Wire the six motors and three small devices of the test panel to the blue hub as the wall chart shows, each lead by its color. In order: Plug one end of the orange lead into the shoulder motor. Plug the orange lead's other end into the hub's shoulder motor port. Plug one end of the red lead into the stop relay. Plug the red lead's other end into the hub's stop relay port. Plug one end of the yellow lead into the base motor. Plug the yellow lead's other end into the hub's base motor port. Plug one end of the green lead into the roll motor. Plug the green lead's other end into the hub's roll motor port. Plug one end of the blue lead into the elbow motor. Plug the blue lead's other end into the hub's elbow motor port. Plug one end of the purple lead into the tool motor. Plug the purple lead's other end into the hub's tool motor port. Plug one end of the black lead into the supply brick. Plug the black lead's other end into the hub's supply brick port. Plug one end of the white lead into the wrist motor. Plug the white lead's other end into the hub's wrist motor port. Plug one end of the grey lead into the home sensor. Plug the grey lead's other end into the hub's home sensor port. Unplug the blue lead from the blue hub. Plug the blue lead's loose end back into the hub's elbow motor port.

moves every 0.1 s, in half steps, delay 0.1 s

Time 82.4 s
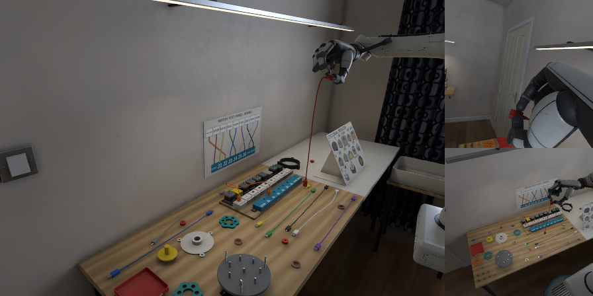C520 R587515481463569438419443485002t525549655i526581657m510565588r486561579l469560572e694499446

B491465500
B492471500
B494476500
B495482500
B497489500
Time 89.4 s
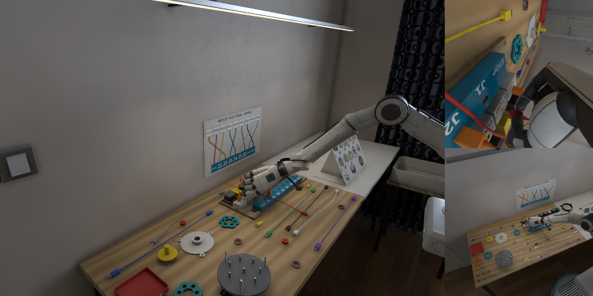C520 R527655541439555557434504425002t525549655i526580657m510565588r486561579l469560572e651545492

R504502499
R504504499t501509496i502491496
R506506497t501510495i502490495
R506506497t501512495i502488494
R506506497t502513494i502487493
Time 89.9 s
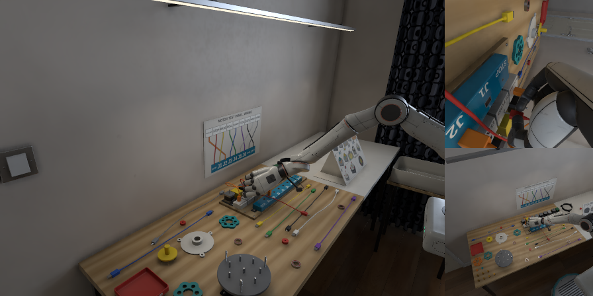C520 R527656541438554557434504425002t523549655i526580658m510565588r486561579l469560572e651545492

Rt503514493i503486492
Rt503515493i503485492
hold
hold
R503498500
R503492500
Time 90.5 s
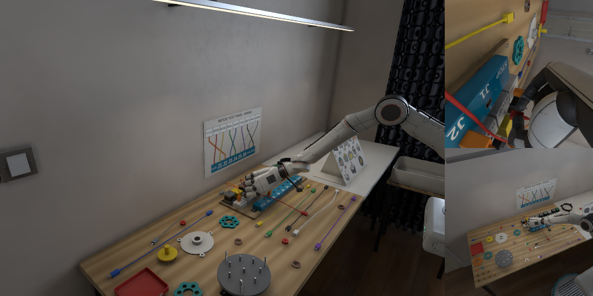C520 R527656540438554557434504425002t523550655i526580658m510565588r486561579l469560572e651545491

R503480500
R503470500t502512495i502489494
R503478500t502508497i502492496
R501490501
hold
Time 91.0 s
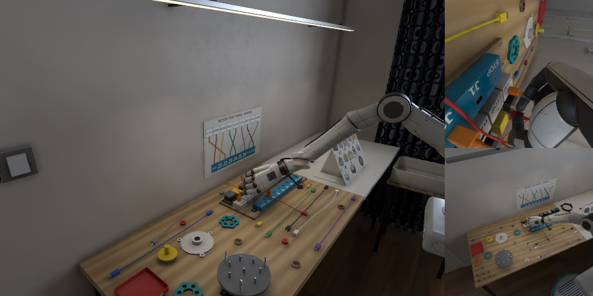C520 R527652540438555557434504425002t523549655i526580658m510565588r486561579l469560572e652542491

Ri501492496
hold
R506504497497500506500
R506510497496500513500
R507514499496500516500t501509496
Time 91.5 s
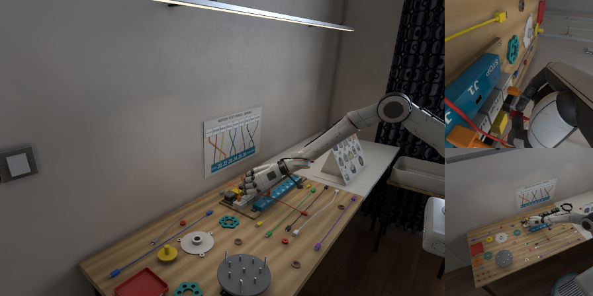C520 R527652540438555557434503425002t524549656i526580658m510565588r486561579l469560572e652543491

R506512500497500511500t501510495i501490495
R504510501499500507500t502512495i502489494
R501508501t502510495i502490494
R501506501t502508496i502492496
R503504500t501508496i501492496
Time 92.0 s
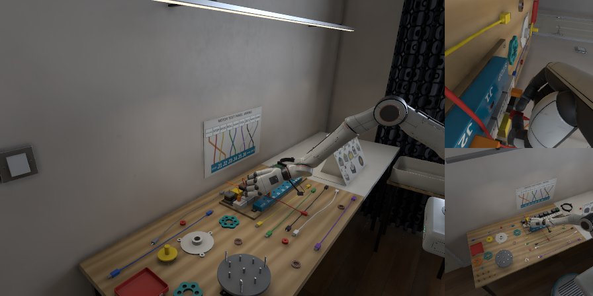C520 R528656540434550555434495425002t524549656i526580658m510565588r486561579l469560572e651546493

R503504500
hold
R503502500t502509496i502491495
Rt502510496i502490495
Rt502512495i502489494
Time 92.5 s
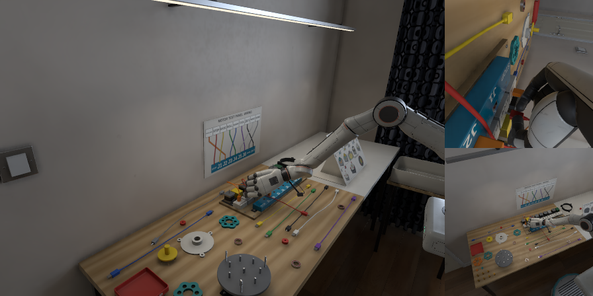C520 R528657540433550555434495425002t523549655i526580658m510565588r486561579l469560572e651547493

Rt502513494i502487493
Rt503515493i503485492
Rt503516492
R501502499
R503504500
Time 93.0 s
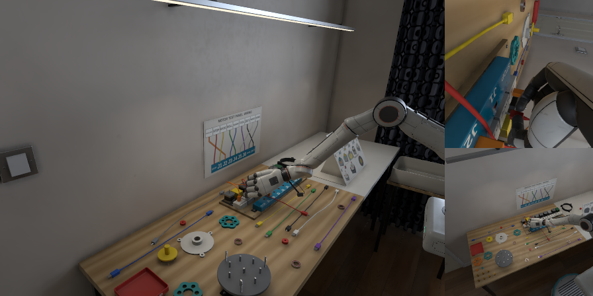C520 R528657540433550555434495425002t524549656i526580658m510565588r486561579l469560572e651547493

R503506500
hold
R503506500
hold
R504506501
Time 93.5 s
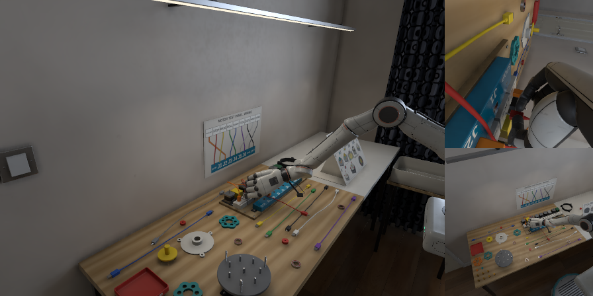C520 R528657540433550555434495425002t523550655i527580658m510565588r486561579l469560572e651547493

R504504501
hold
hold
R503500500m500499501
R503498500t502512495i501490494m500498504r500499502l501499502
R503496500t501504497i500498497m499499508r500498505l502497508
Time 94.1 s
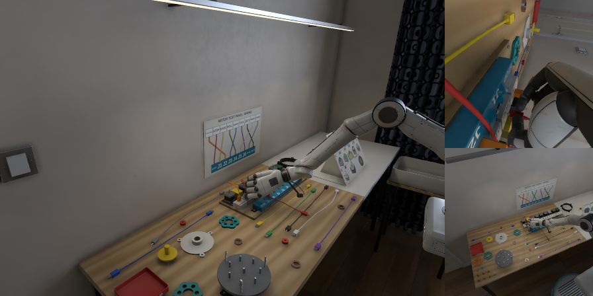C520 R528658540433550555434495425001t524550655i527580658m510564589r486561579l469560572e651548494

R503494500t501499499i499504499m499497512r500495510l501498508
R500484503501498499500i499505499m500499508r500497511l501498509
R499474504501496499500i499505500m500500504r500499507l500499506
R497472508501492499500t500499500i500502500m500500503r500500503
R496478510501490499500m500500503r500500502
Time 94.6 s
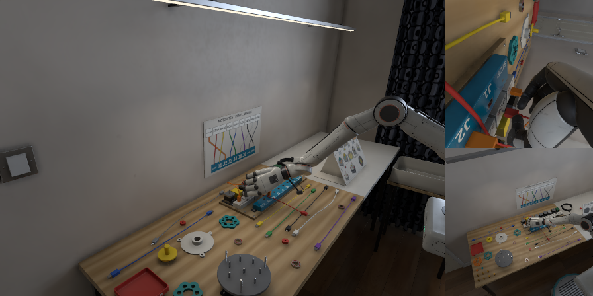C520 R527654541433550554436496424004t524549654i525586657m509562601r486557592l470556584e651546493

Ri500499500m500500503
R501494501500498500500m500501503
hold
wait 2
Rt500503500i500497500
R501498499t500505500i500495500
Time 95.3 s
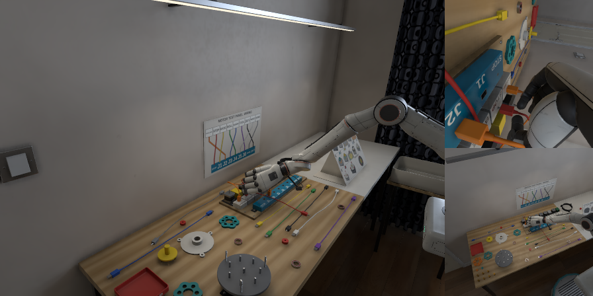C520 R527652542431551552439497421004t524548654i525585657m509562605r486557594l470556585e652546494

R499498499i501495500
Rt500503500i501494499
R503500500t500503500i501494499
R503502500t500503500i500495500
R503506503t500503500i500496500
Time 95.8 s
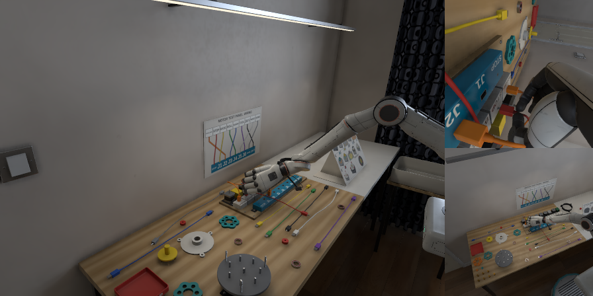C520 R526652542431551552439497421000t524554654i526578656m509562605r486557594l470556585e652546494

R503508503t500499500i500495500
R504512501t501503498i501496498m500500499r500500499l501500499
R504516501t501504498i501496498m500500497r500501497l501500498
R504520501m500500496l500500497
R506524500t501505498i501495498r500501497
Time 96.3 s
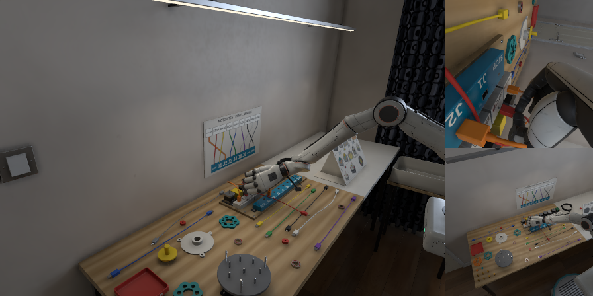C520 R526653542431550552439497421000t524555654i526575657m509562604r486557593l470556584e652547495

R507526499m500500497r500500497l500500498
R508530500t501506498m500500497l501501498
R508534500i501493497r500500498
hold
Rt501507497m500500498r499501498l500500498
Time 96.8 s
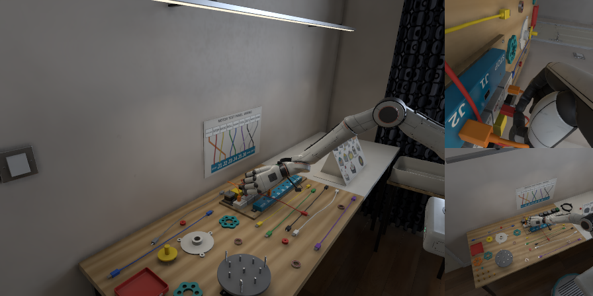C520 R526653542430549552439496421000t524556654i526576656m509562599r486558588l470557580e652548495

Ri502492496
Rt502508496i502491496r500501498
hold
R504516501t501503498i501496498m499500501r500500501l501500501
R507508501t500494500i499507500m499500503r500498504l501499503
R508504500t500488501i498514500m500502505r500499507l501498504
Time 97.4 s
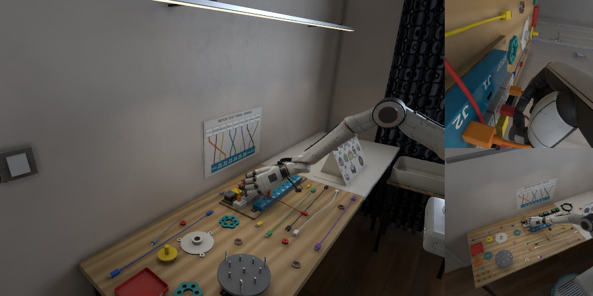C520 R526654542431550552439497421000t524556654i527576656m509562597r486559586l470557578e651548495

R513500496t500486502i498515501m500501505r500499506l500498504
R523488483t500489501i498512501r500500503l500500503
R535472473t500493500i499503500m500499502r500500501
R552456462496498499500i500499500m500499502l500501501
R562452457487498496500
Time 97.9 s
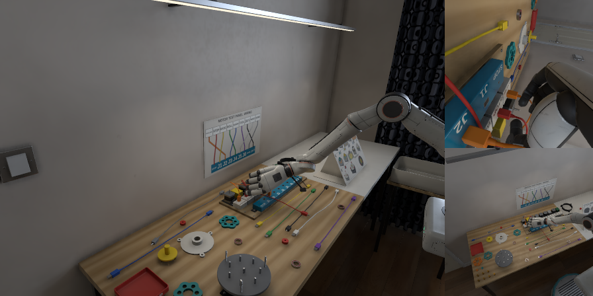C520 R532651538431551551439497421017t524540655i524592656m509562604r486557594l470555584e654543493

R552456465479496493500t500502500
R535466476472494489500t500504500
R524472484469494486500
R524472487470494484500
R525476489472492483500
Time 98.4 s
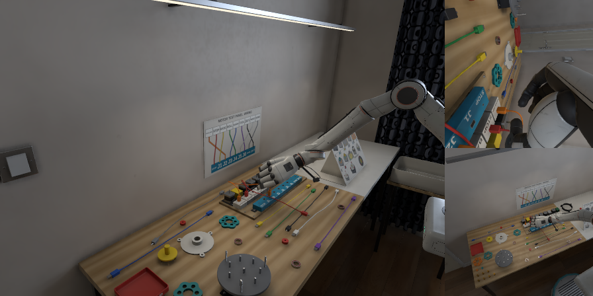C520 R543642529434566536441484420013t524542655i525591657m509562605r486557594l469556584e663530491

R528480489470490482500
R533486490470490479500
R537490494470492479500
R541492496470492476500
R544494496470490473500
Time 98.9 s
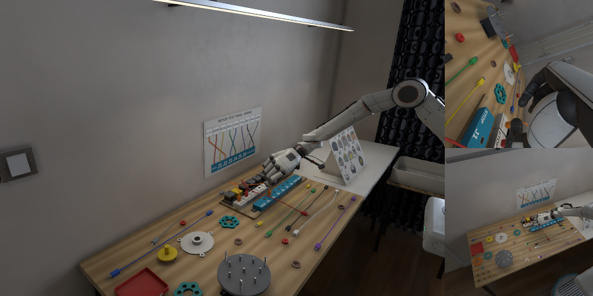C520 R552639525445583511444474421013t524542655i525591657m509562605r486557594l469556584e666530494

R545494494472488469500
R547496493472488466500
R549496493473488465500
R549498493476488462500
R548498491479486459500
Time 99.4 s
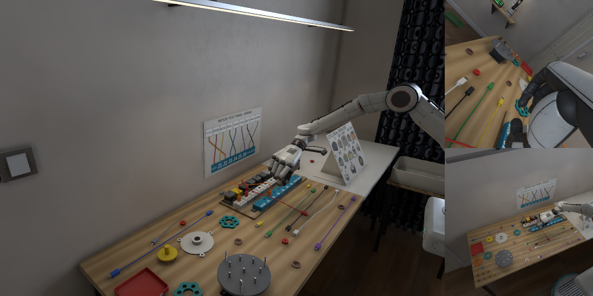C520 R566639521472595484444470422013t524542655i525591657m509562605r486557594l469556584e665535499

R549498490482486456500
R552500490484488453500
R552502490487488453500
R552504490491488452500
R549502490494490452500
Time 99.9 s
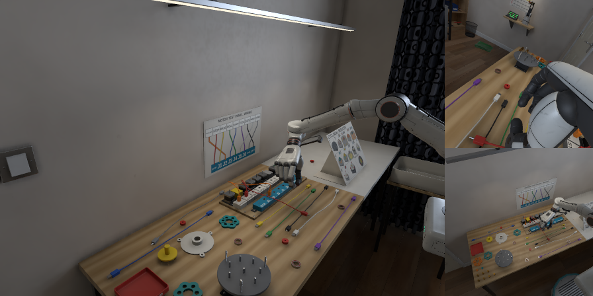C520 R582639518513594469444482420013t524542655i525591657m509562605r486557594l469556584e660545503

R541502490497492455500
R534502491500494463500
R525502494500496475500
R518500496500496483500
hold
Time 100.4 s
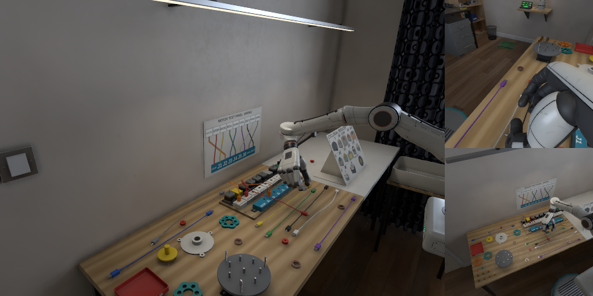C520 R592639516544585470445498417013t524542655i525591657m509562605r486557594l469556584e654554503

R504498499500500497500
R503498500
hold
B501500500
B509501500
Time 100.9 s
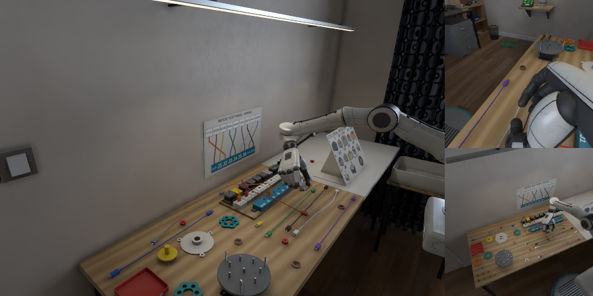C520 R593639516546584470445500416013t524542655i525591657m509562605r486557594l469556584e654555503

B521503500
B530505500
B527505500
B515503500
hold
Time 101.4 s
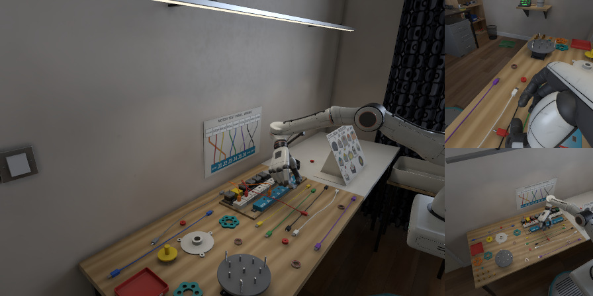C520 R582639521546583470445500416013t524542655i525591657m509562605r486557594l469556584e644556508

hold
hold
hold
hold
hold
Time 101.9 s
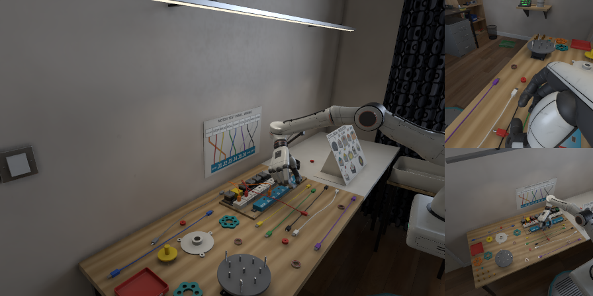C520 R582639521546584470445500416013t524542655i525591657m509562605r486557594l469556584e643555509

R506516497
R507540496
R510564493
R510578493500502500500
R510574493
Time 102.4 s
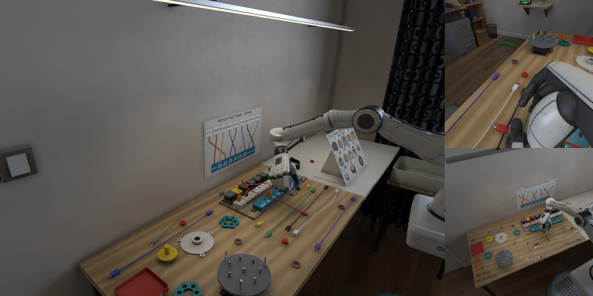C520 R584649520546583470445500416013t524542655i525591657m509562605r486557594l469556584e643558509

R510562496501500501500
R507542496
R507528496
R503512497
hold
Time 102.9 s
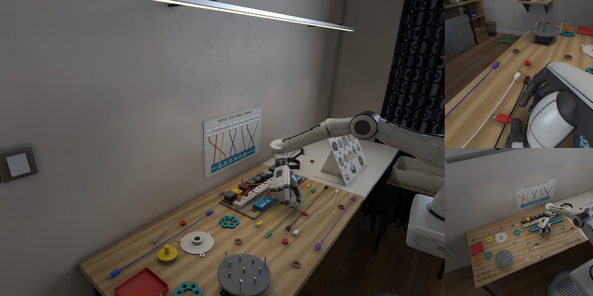C520 R585663519546583469445500417013t524542655i525591657m509562605r486557594l469556584e641564511

hold
R501496501501500501500
R503498500
hold
hold
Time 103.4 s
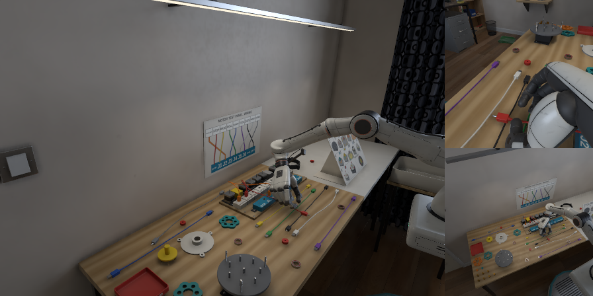C520 R585663519546584470445500417013t524542655i525591657m509562605r486557594l469556584e641564511

R514500491506500508500
R527502482510498516500
R535506479511498520500
R531514483510500518500
R521520490509500511500
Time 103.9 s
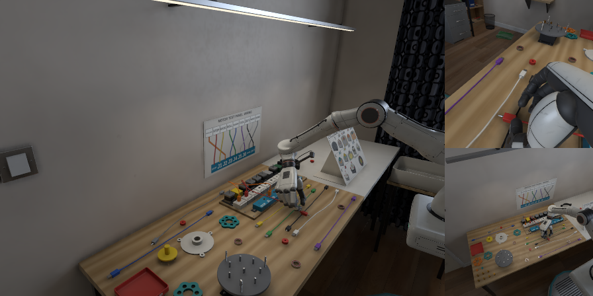C520 R590665516537590476445500416013t524542655i525591657m509562605r486557594l469556584e645552508

R511522494
R503518497501500501500
R501514499
hold
hold
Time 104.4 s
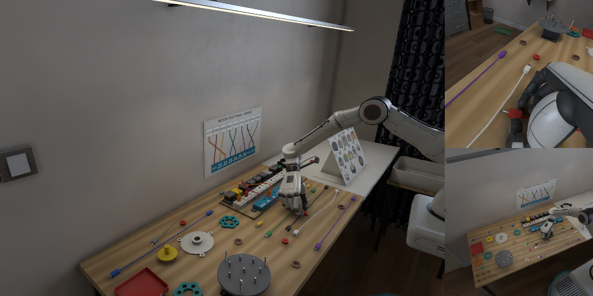C520 R592670515533592478445500416013t524542655i525591657m509562605r486557594l469556584e646549508

hold
R500500500496498496500
R500500500491494489500
R500502500491494486500
R500500500493496487500
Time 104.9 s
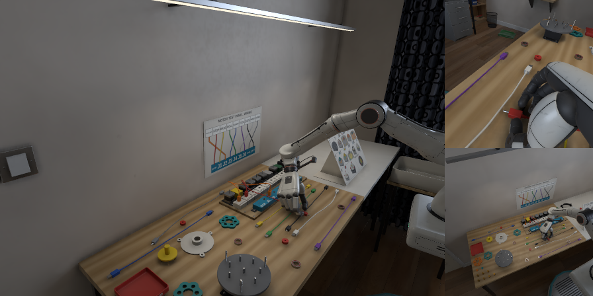C520 R592670515539589476448500415013t524542655i525591657m509562605r486557594l469556584e645553508

R500500500494496492500
hold
hold
hold
hold
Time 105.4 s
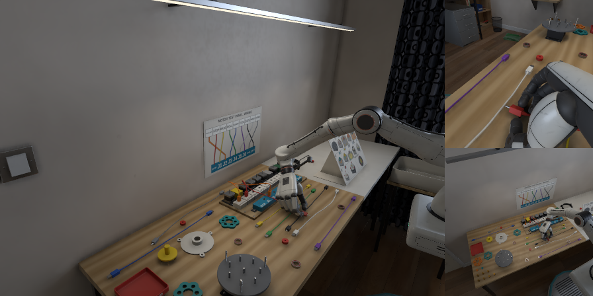C520 R592670515544586474449500414013t524542655i525591657m509562605r486557594l469556584e642559509

hold
Rt500499500i500499500
Rt500503500i500495500
Rt500504500
Rt500504500i500499500
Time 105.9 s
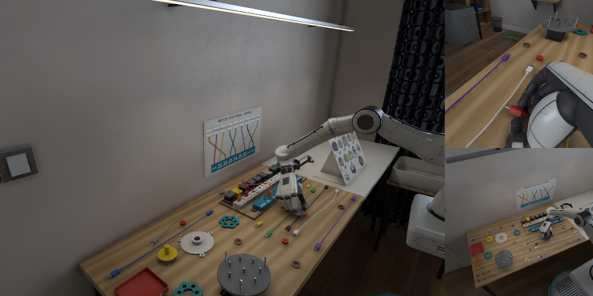C520 R592670515544586474449500414012t524542655i525590657m509562605r486557594l469556584e642559509

R503498500t500503500
Rt500503500i500502500
Rt500503500
Rt500503500
Rt500503500
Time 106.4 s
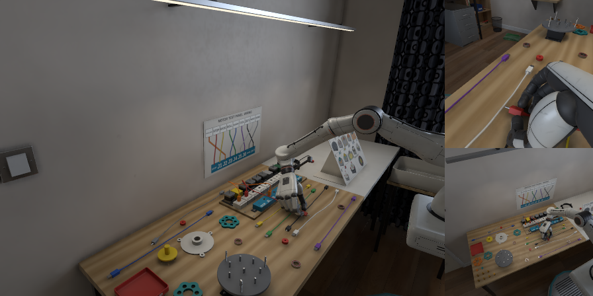C520 R592670515544586474449500414006t524548655i525589657m509562605r486557594l469556584e642559509

Rt500503500
Rt500503500
Rt500503500
hold
Rt500503500
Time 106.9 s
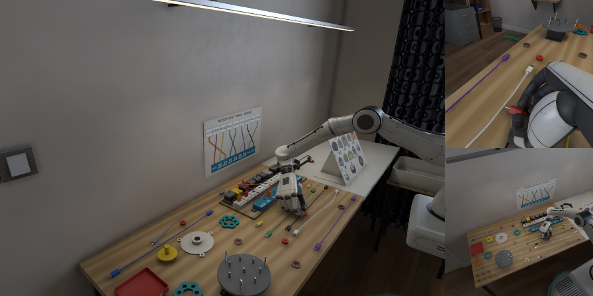C520 R592670515544586474449500414002t524553655i525589657m509562605r486557594l469556584e642559509

hold
Rt500503500
Rt500501498i500496498
Rt501504496i501493497m500500496r500500496l501501497
R501498499t501504497l501501496
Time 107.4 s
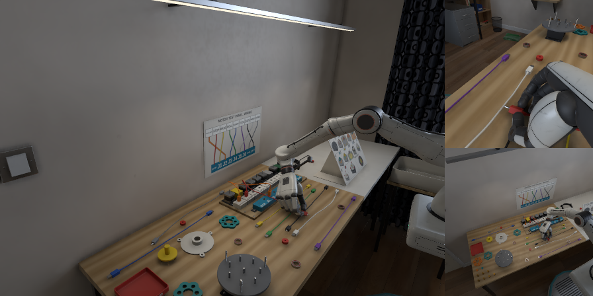C520 R592670515544586474449500414000t524555655i525589657m509562605r486557594l469556584e642559509

R501490499m500500495r500500496
R501482499m500500495r500500496l501501497
R503472500r500500496l501501497
R503468500i501494498m500500496r500501496l500501497
R501476499t500505498m500500496r500501496l500500497
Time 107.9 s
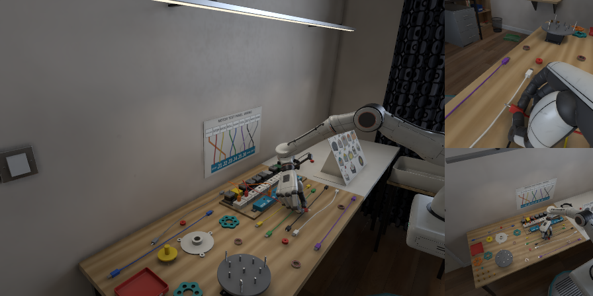C520 R592667515544586474449500414000t525555654i525587656m509562597r486557587l470557579e643556509

R501488499m500500496r499501496l500501497
Ri501494497m500500496r499501496l500501497
Rt501506497m500501496l500501497
Rt501507497i501493497r500502498
R501504499506500500500m500502498r500502498
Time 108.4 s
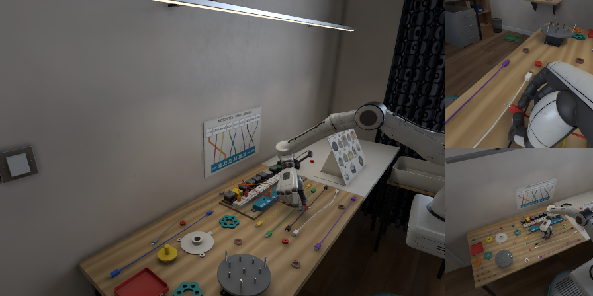C520 R592664515544586474449500414000t525555654i525587656m509563591r486558581l469559574e644554508

R500510497514502500500i502492496m500501499
R500514494520500500500t501508496i502491495r499502499
R501518493524498501500t501509495i502489495
R501520496520496503500t501511494i502488494
R500518497511498503500t501512494
